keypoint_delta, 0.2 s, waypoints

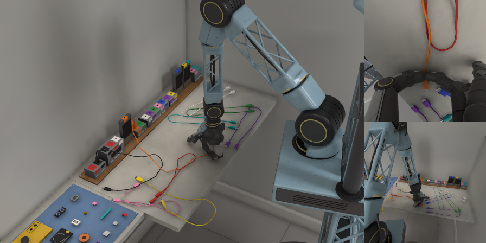R 95 1466 1665, -3 99 10, -54 -10 84, 0, tips 0 -12 157, 30 115 165, 0 7 160, -30 115 165. Base. Camera 2290, -1 61 79, 100 2 0

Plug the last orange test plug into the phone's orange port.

R501482500499499501499499501t500510494i500487509m500482488r500491507 B500500500
